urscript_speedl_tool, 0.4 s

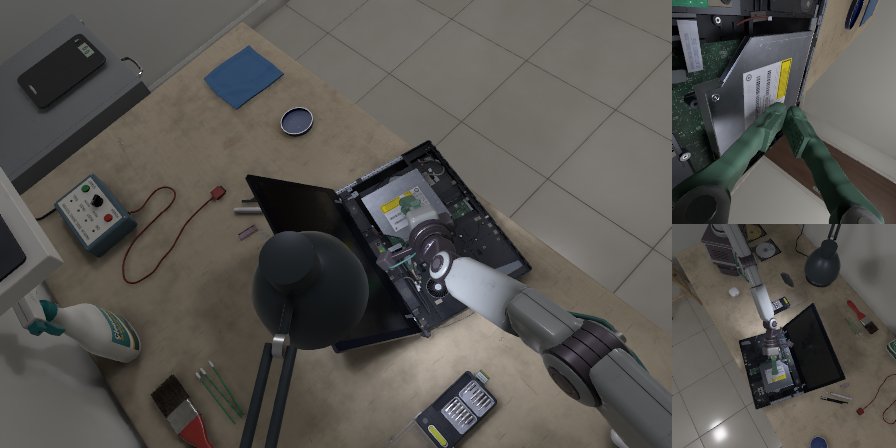R 1 788 405, -24 56 80, -16 -83 53, 0. Camera 1590, -16 89 43, 99 17 0

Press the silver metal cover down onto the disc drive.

speedl(in_tool([0.003, -0.029, 0.029, 0.03, 0.02, -0.01]), a=5)
rq_move(255)
